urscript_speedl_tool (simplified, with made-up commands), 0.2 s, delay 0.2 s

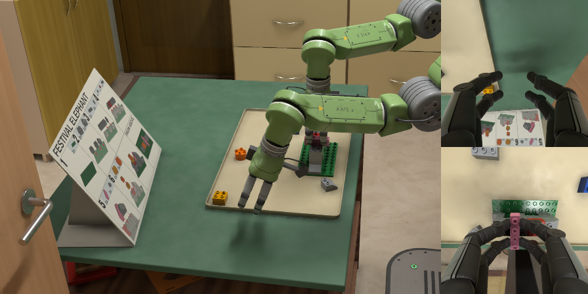R 183 914 1495, -2 100 0, 19 0 98, 9, tips 18 -11 146, 18 14 146, -18 12 146, -18 -13 145. L 5 921 1254, -34 94 9, -26 0 -97, 39, tips 19 27 147, 18 -27 147, -18 -27 146, -18 27 146. Base. Camera 1762, -4 53 85, 100 7 0

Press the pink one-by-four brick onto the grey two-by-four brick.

right: speedl(in_tool([0.000, 0.002, -0.030, 0.00, 0.00, 0.00]), a=5)
right: rq_move(255)
right: set_thumb([0.000, -0.094, 0.059])
right: set_index([0.000, 0.130, 0.094])
right: set_middle([0.000, 0.135, 0.100])
right: set_ring([0.000, -0.124, 0.085])
left: speedl(in_tool([-0.001, 0.001, 0.002, 0.00, 0.00, 0.00]), a=5)
left: rq_move(176)
left: set_thumb([0.000, 0.000, 0.000])
left: set_index([0.000, 0.000, 0.000])
left: set_middle([0.000, 0.000, 0.000])
left: set_ring([0.000, 0.000, 0.000])
set_base([0.000, 0.000, 0.00])
